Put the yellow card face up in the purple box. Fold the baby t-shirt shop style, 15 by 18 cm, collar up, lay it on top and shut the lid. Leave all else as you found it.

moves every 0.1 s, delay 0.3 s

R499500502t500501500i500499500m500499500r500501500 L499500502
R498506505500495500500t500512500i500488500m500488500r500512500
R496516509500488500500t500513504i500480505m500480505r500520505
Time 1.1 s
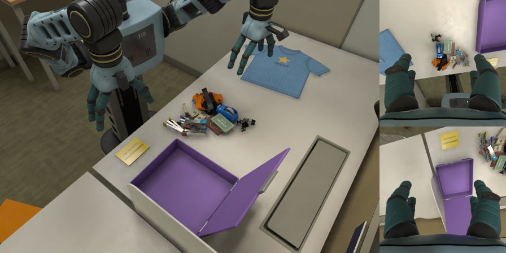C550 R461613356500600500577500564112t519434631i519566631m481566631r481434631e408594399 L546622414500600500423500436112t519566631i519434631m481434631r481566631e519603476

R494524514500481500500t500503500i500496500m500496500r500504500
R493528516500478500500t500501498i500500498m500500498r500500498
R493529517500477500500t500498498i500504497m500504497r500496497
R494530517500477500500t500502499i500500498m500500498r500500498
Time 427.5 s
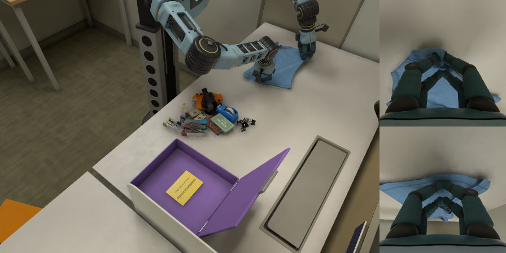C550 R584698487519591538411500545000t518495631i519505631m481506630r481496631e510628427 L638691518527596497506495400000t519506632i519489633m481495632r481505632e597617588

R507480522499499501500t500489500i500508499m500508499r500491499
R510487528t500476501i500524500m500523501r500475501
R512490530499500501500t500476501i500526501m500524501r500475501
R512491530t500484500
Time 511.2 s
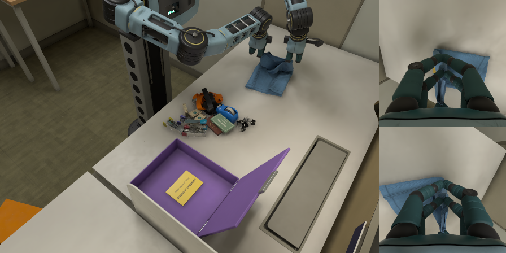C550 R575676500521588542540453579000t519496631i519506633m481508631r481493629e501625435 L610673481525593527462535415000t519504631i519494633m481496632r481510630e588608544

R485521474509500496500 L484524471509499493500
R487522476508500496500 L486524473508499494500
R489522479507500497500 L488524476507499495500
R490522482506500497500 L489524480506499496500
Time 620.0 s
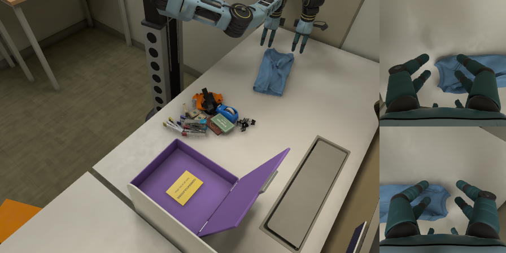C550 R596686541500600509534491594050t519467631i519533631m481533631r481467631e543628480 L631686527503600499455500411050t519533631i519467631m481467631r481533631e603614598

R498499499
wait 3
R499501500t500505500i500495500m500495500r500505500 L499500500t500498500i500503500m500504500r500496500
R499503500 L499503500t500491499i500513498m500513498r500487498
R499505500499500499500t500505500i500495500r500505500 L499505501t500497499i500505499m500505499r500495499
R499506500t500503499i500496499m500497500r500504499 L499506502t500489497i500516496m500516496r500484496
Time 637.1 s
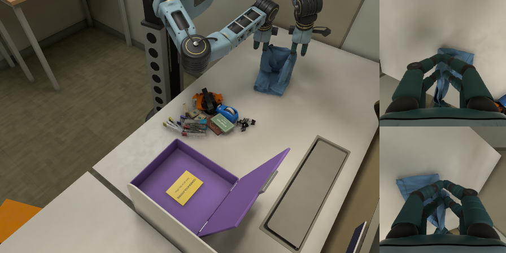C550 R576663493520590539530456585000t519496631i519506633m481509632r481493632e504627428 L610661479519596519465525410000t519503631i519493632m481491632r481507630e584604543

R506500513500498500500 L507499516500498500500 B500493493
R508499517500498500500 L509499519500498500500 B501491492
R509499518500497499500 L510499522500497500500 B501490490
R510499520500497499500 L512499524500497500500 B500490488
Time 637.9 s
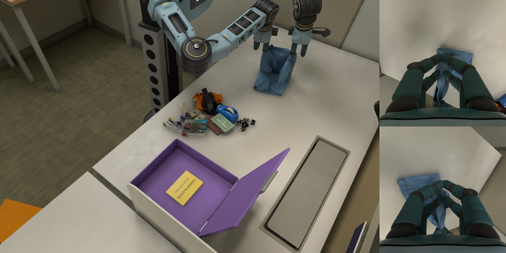C550 R576663493520590539530456585000t519496631i519506633m481509632r481493632e505628427 L609661477519596519464525410000t519503631i519493632m481491632r481507630e590603543

R515499529500496499500 L517500534501496500500 B500485484
R516499531500496500500 L518500536500496500500 B500484483
R515499532500496500500 L518499538500496500500 B500484483
R516499533500496499500 L518499538500495500500 B501484482
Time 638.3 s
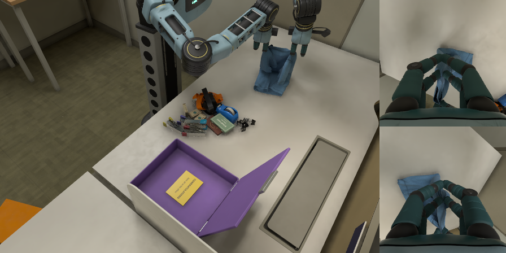C550 R576663492519590539530456585000t519496631i519506633m481509632r481493632e505628426 L609661477520596519464525410000t519503631i519493632m481491632r481507630e593603543

R517499533500496499500 L519499539500495500500 B501483482
R517499533500495499500 L519499539501495500500 B501483482
R516500533500495500500 L519499538501495500500 B500483483
R516499533500496500500 L518499538501495500500 B500483482
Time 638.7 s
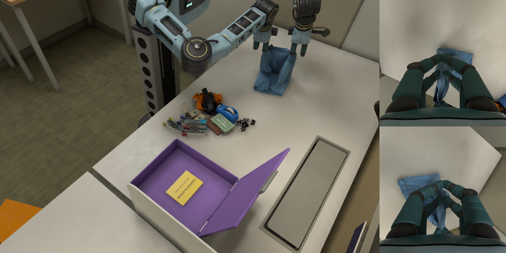C550 R576663493520590539530457585000t519496631i519506633m481509632r481493632e505628426 L609661478520596519464525410000t519503631i519493632m481491632r481507630e595602544

R516499533500496499500 L518499538500496500500 B500484482
R516499532500496499500 L518499537500496500500 B500485483
R515500530500496499500 L518500536500496500500 B501485484
R514499530500496499500 L517500534501496500500 B501485485
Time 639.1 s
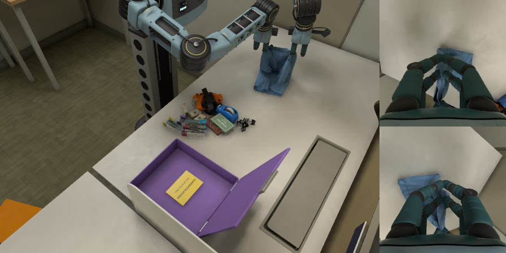C550 R576663493519590539530457585000t519496631i519506633m481509632r481493632e504627428 L609661478520596519465525410000t519503631i519493632m481491632r481507630e596602543

R513499527500496499500 L515499532501496500500 B500486485
R513499525501497499500 L514499530501496500500 B500487486
R511499524500497500500 L513498529500496500500 B501488487
R511499523500497500500 L513499526500497500500e501498519 B501489488
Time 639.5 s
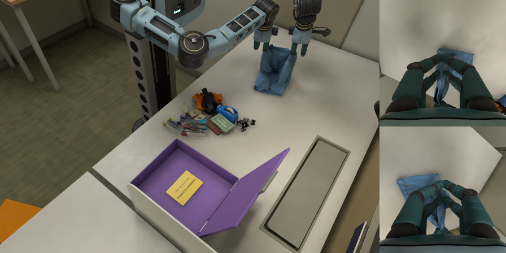C550 R576663493519590539530457585000t519496631i519506633m481509632r481493632e502625430 L610661478520596519464525410000t519503631i519493632m481491632r481507630e595602544

R510499520500497500500 L512500522500497500500e500496519 B500490490
R508499517 L509499520e500498515 B500491491
R506499515500498499500 L507499518500498500500 B500493492
R505499512 L506498515501498500500 B500494493
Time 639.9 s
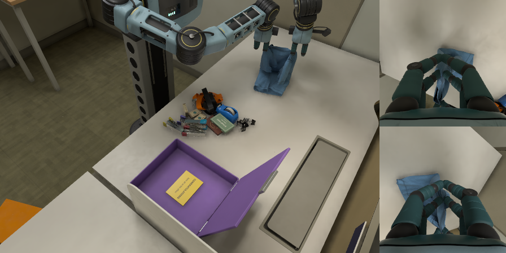C550 R577663493519590539530457585000t519496631i519506633m481509632r481493632e500624433 L610661478519596519465525410000t519503631i519493632m481491632r481507630e593602544

R504500510 L505499511 B500495495
R502500507 L503499508 B500497497
R501499504 L501499505 B500498498
R500499503500499500500
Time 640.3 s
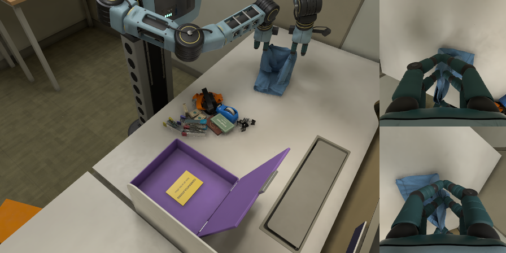C550 R577663494519590539530457585000t519496631i519506633m481509632r481493632e499623436 L610661479519596519465525410000t519503631i519493632m481491632r481507630e591602544

hold
hold
hold
hold
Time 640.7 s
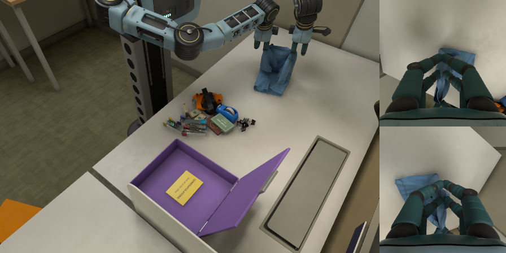C550 R577663494519590539530457585000t519496631i519506633m481509632r481493632e498622437 L610661479519596520464525410000t519503631i519493632m481491632r481507630e591602544

hold
hold
hold
hold
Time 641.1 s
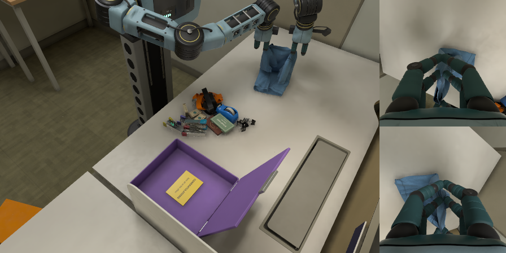C550 R577663494519590539529457585000t519496631i519506633m481509632r481493632e499622437 L610661479519596520464526410000t519503631i519493632m481491632r481507630e591602544

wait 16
R493503488502501499500 L493503487503500498500
R488507476505501498500 L487507474507499496500
R483509466506501497500r500530481 L482509463509499495500
R482511463507501497500 L481511459510499494500
R483515466507501497500 L482516463510499494500
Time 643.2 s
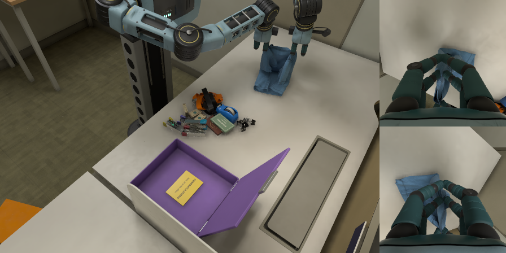C550 R576664493520590540530456585000t519496631i519506633m481509632r481493632e498622436 L610662478520596521465527410000t519503631i519493632m481491632r481507630e591602543

R485520470508501497500 L484521468510499494500
R487524473508501497500 L485524470510499495500
R487526474508501497500 L486525471509499495500
R489527476507501497500 L487527474509499495500
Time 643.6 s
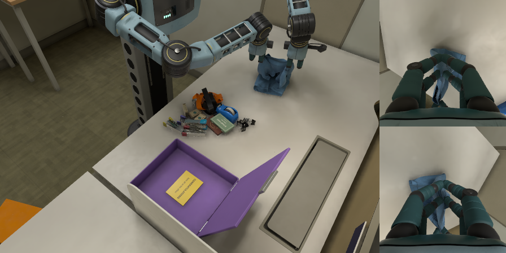C550 R571668480524585547529448580000t519496631i519506633m481509632r481493632e489629424 L604666465526591533468540414000t519503631i519493632m481491632r481507630e589603524

R490528480506501498500 L489529478508499495500
R491528483506501498500 L491530481508500495500
R492527485505501498500 L492528484507500496500
R494519490504501499500 L494520489504500497500
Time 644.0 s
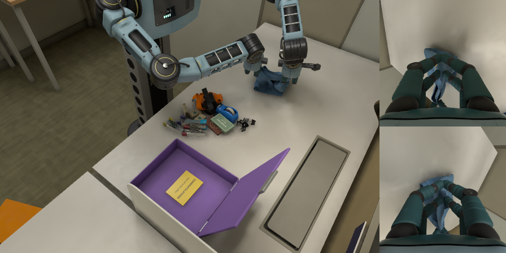C550 R567677472527579554528440575000t519496631i519506633m481509632r481493632e480637418 L600675455530585544472552419000t519503631i519493632m481491632r481507630e582609507

Lr500473484
hold
hold
hold
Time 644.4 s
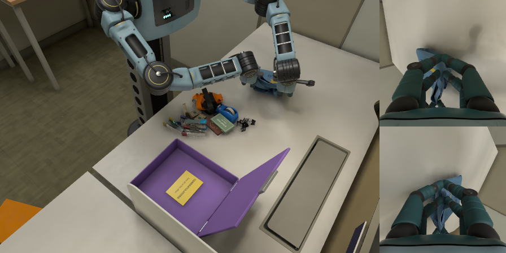C550 R565685467529576559528435570000t519496631i519506633m481509632r481493632e474642417 L598684450533580551475559423000t519503631i519493632m481490632r481507630e572616495

L499499501
hold
hold
R499499500 L498499500
hold
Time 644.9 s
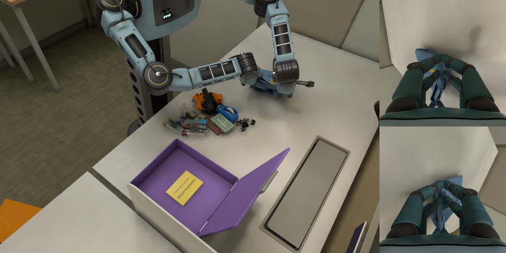C550 R565686467529576559528435570000t519496631i519506633m481509632r481493632e474643417 L598684450533580550475559423000t519503631i519493632m481490632r481507630e571616495

R499499499
hold
L499499501
hold
hold
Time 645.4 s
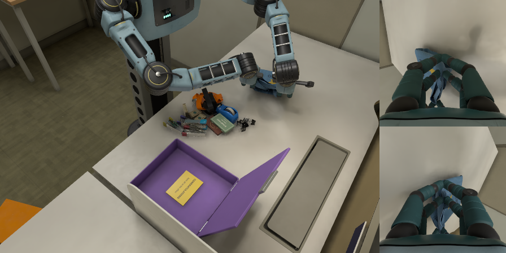C550 R565685467529576559528435570000t519496631i519506633m481509632r481493632e474642417 L597684450533580550475559423000t519503631i519493632m481490632r481507630e571616494

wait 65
R502488508 L502487509502500499500
R505476515500499499500 L506475517503500498500
R507467521 L509466523503500498500
R508465524499499499500 L510464526504500498500m500533480e517472519
R510467526499499499500e512490505 L510465528e514466518
R511469528e520488512 L511467531504499499500e513466520
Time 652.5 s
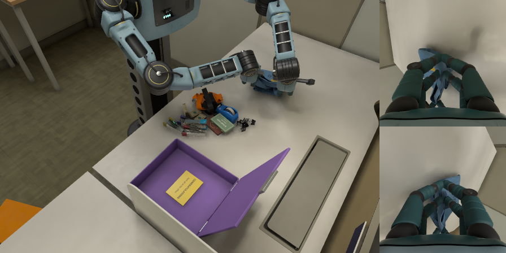C550 R566682469530575559528435570000t519496631i519506633m481509632r481493632e475641417 L598681452534579552476560424000t519503631i519493632m481490632r481507630e573614496

R511470530500499499500 L511468532504499499500e512468523
R511471531500499499500 L512470533504499499500e510470523
R511477531500499499500 L512476533503499499500e509475523
R511483530 L512482533503499499500e509483524
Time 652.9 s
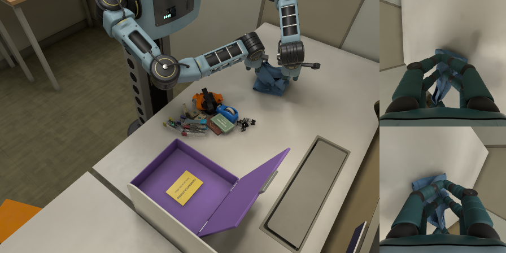C550 R569671477530576558526435571000t519496631i519506633m481509632r481493632e481637419 L602669461536576554477563426000t519503631i519493632m481490633r481507630e580604504

R511487530 L512486533503499499500
R511489528 L511488531503499499500
R507492520 L507492521
L503495511
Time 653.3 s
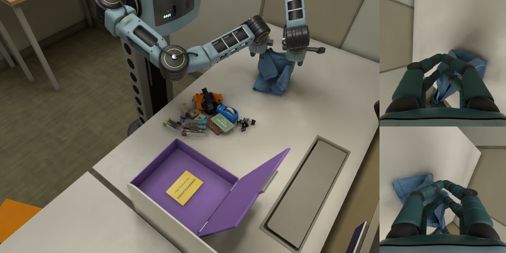C550 R573663488529576558525435572000t519496631i519506633m481509632r481493632e488633425 L607661472537574557478566428000t519503631i519493632m481490633r481507630e584594513

L500498503501500499500
hold
hold
hold
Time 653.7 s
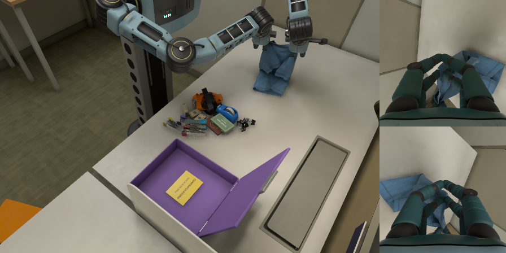C550 R577660495529576558525435572000t519496631i519506633m481509632r481493632e492630430 L610658480537572559479568430000t519503631i519493632m481490633r481507630e586592520

hold
hold
hold
hold
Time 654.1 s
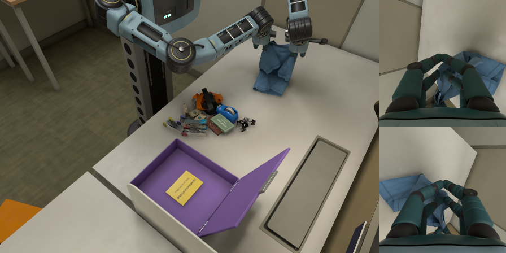C550 R577660495529576559525435572000t519496631i519506633m481509632r481493632e492630430 L610658480537572559479568430000t519503631i519493632m481490633r481507630e586592520

hold
hold
hold
hold
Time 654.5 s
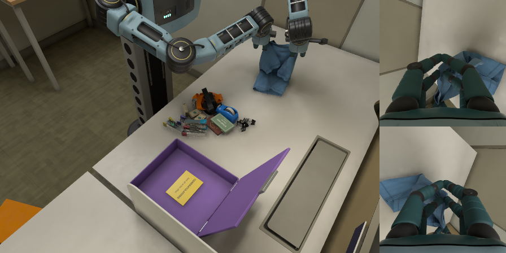C550 R577660495529576559525435572000t519496631i519506633m481509632r481493632e492630430 L610658480537572559479568430000t519503631i519493632m481490633r481507630e586592520

hold
hold
hold
hold
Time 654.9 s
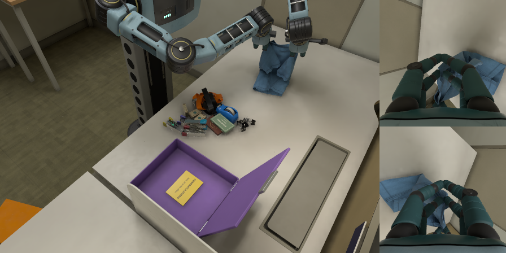C550 R577660495529576559525435572000t519496631i519506633m481509632r481493632e492630430 L610658480537572559479568430000t519503631i519493632m481490633r481507630e586592520

hold
hold
hold
hold
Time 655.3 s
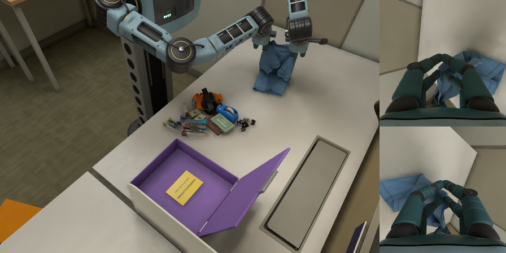C550 R577660495529576559525435572000t519496631i519506633m481509632r481493632e492630430 L610658480537572559479568430000t519503631i519493632m481490633r481507630e586592520

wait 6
R499508502 L499509501
R500518503501500499500 L499518502
R500525503 L500526503
R499525501501500499500 L499526501
R495518492501500499500 L495519491
R490509481501500499500 L490509480499500501500
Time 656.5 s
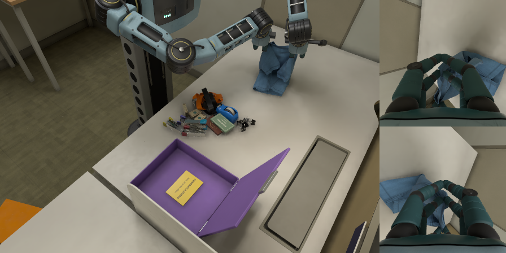C550 R577663496530575559525435571000t519496631i519506633m481509632r481493632e492632430 L610660481537572559479568430000t519503631i519493632m481490633r481507630e586593519

R487502473502500499500 L486502472
R486500469 L484500468498500501500
R485503468 L484502466
R485506467501501500500 L484505464
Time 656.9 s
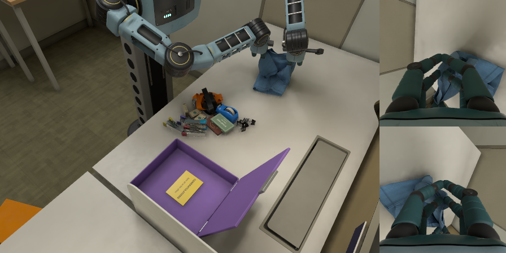C550 R576670494530574560524433571000t519496631i519506633m481509632r481493632e490635429 L610668478537572559479568430000t519503631i519493632m481490633r481507630e585597516

R484508466501501501500 L483508462498501500500
R484511465 L483510462
R485517469500501501500 L484517467498501500500
R487525474500501501500 L486525472
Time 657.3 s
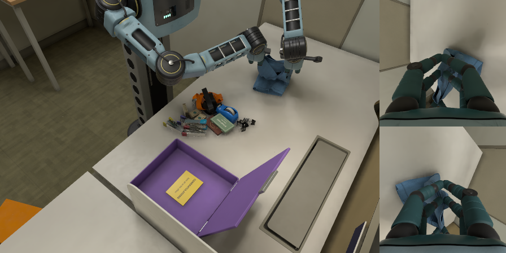C550 R572671483531573561524432569000t519496631i519506633m481509632r481493632e483637422 L605669467536573558479567429000t519503631i519493632m481490633r481507630e581600506

R489530477 L488532476498500501500
R491531479500501501500 L490532479
R493522486 L493523486
L495512493
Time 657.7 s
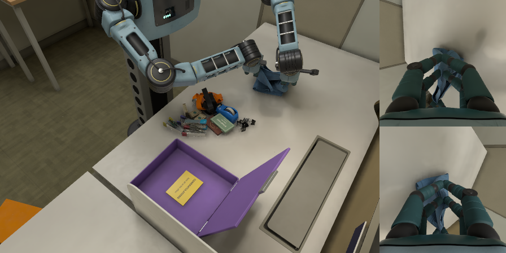C550 R567676472531573561525432569000t519496631i519506633m481509632r481493632e476640417 L600674455536574557478566428000t519503631i519493632m481490633r481507630e573607495

hold
L499500501
hold
hold
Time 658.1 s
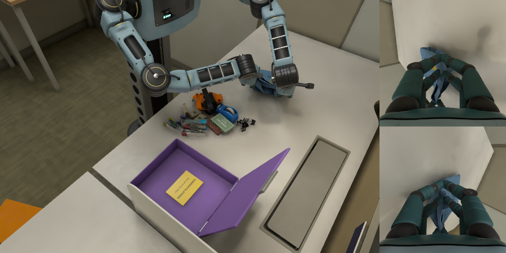C550 R564684466531573561527432568000t519496631i519506633m481509632r481493632e472643416 L597683449535575557478565428000t519503631i519493632m481490633r481507630e565614489

hold
hold
hold
hold
hold
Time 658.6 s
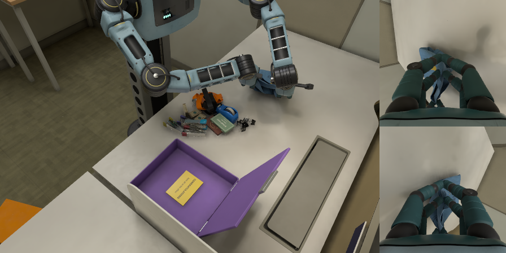C550 R564685466531573561527432568000t519496631i519506633m481509632r481493632e472643416 L597683449535575556478565427000t519503631i519493632m481490633r481507630e565615489

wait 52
R499505499501500500500 L499505500
R498511497 L498511499
R497516496502500499500 L498515499500500499500
R497517496 L498516498501500499500
R497517496501500499500 L498516498
R497516497501500499500i500469479r500529481 L497516499m500532480r500474484
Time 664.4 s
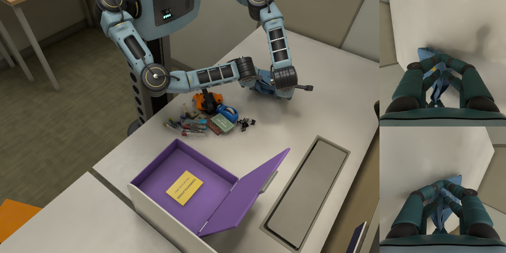C550 R564687466531573561527431568000t519496631i519506633m481509632r481493632e472644416 L597686448535575556478565427000t519503631i519493632m481490633r481507630e564616488

R498511497t500512492i500478486m500476486r500521487 L498511500t500488493i500521487m500524486r500481490
Rt500503497i500491494m500489494r500509495 L498505500t500498497i500508495m500511494r500493497
R499501498t500484500i500514499m500511499r500487500 L498500499t500518500i500486499m500489498r500514501
R498498498t500479500i500520499m500519498r500480499 L497497499t500522500i500481499m500483498r500521500
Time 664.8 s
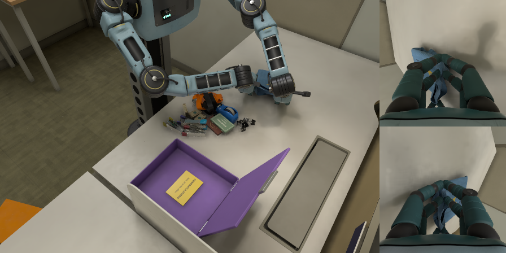C550 R563693464532571563526430566000t519496631i519506632m481509632r481493632e471646417 L597691447536574557478566428000t519503631i519493632m481490633r481507630e558622485

R498497497m500522499r500477499 L497496499m500480498r500523500
R498496497m500512500r500488500 L497496499i500489500m500489500r500512500
Rm500503500r500496500 Lm500497500r500503500
Rr500501500
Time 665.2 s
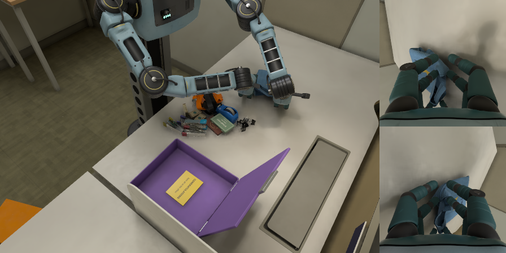C550 R563693463532571563526430566022t519480631i519518631m481520631r481481631e470647417 L596692446536574557478566428023t519521631i519481631m481480631r481520631e555624484

R499499501
Rr500501500 Lr500499500
hold
hold
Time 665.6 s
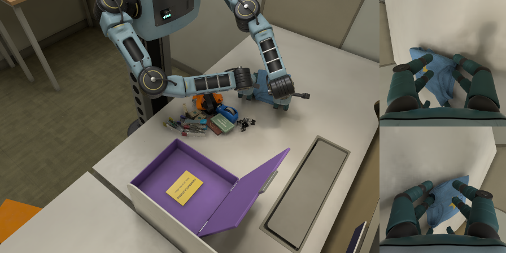C550 R563693463532571563526430566035t519474631i519526631m481526631r481474631e470646417 L596691446536574557478566428036t519526631i519474631m481474631r481527631e553624483

hold
hold
hold
L499499503
hold
hold
L499499503
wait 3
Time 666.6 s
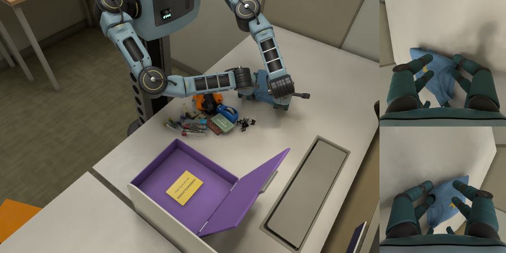C550 R563693463532571563526430566035t519474631i519526631m481526631r481474631e470646417 L596691446536574557478566428036t519526631i519474631m481474631r481526631e554624483

R497499496 L498497500
R495498492 L497495498498500501500
R494497488 L496494497
R494496487 L497493497497501501500
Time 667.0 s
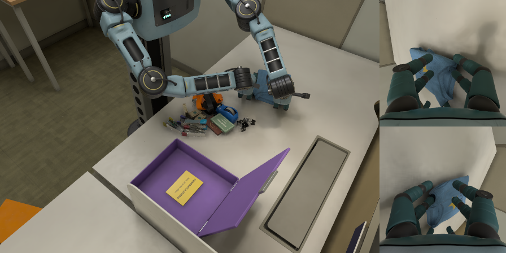C550 R563693463532571563526430566035t519474631i519526631m481526631r481474631e470646417 L596691446536574557478566428036t519526631i519474631m481474631r481526631e554624483

R495490490497499499500 L498489499495500501500
R496482494494497499500 L498483500493499502500
R497477496492496499500 L499478502492498503500
R498475498491495499500t500498500i500502500m500502500r500498500 L499477502491498503500t500502500i500498500m500498500r500502500
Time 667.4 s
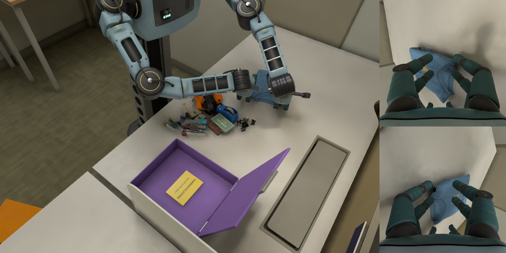C550 R561692459532571563526430566035t519474631i519526631m481526631r481474631e468646415 L595690444535576555477564426036t519526631i519474631m481474631r481526631e554623483

R498479502490492497500 L502480503490493501500
R498484506488488495500 L504485504490488499500i500498500
R498488510487485494500 L507489506490483498500
R499490511486484493500 L507491506490482498500
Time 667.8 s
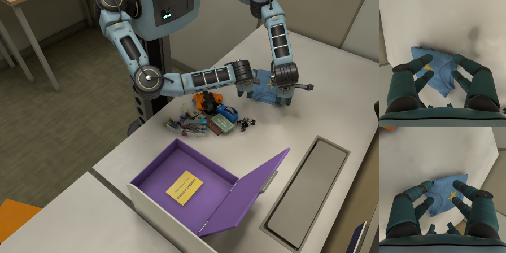C550 R560684457530576557521436574037t519473631i519526631m481527631r481473631e468642412 L595683444532582548477556420038t519527631i519474631m481473631r481527631e565614489

R499490512486483493500 L508491506490482498500
R498490511486483493500 L507490506490482498500
R498490512486483493500 L508491506490482498500
R498490511486484493500 L507491506489482498500
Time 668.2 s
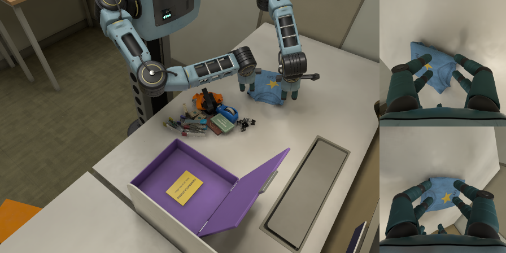C550 R560680460527582550503447585039t519472631i519527631m481528631r481472631e471638411 L597680445526587543494546411040t519528631i519472631m481472631r481528631e571609494

R498490511486484493500 L507491506489482498500
R498490512486484493500 L507491506490482498500
R498490511486484493500 L507491506490482498500
R498491511486484494500t500495500i500506500m500505500r500495500 L507491506490482498500t500505500i500495500m500495500r500505500
